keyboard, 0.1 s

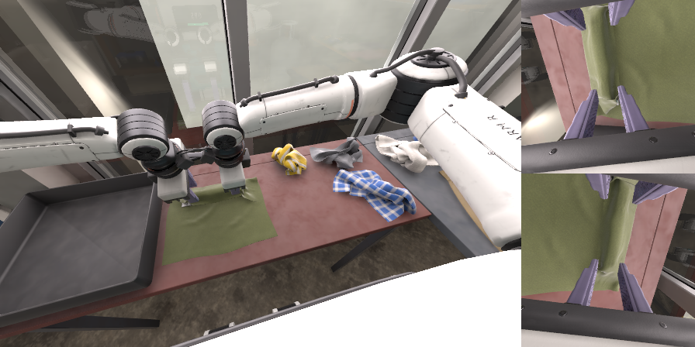R -79 409 317, -7 96 28, -24 -29 93, 36. L -194 408 288, -7 96 28, 24 29 -93, 36. Base. Head -14 49. Camera 1277, 0 75 66, 100 0 0

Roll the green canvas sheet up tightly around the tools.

R> r3 L> r2 s2
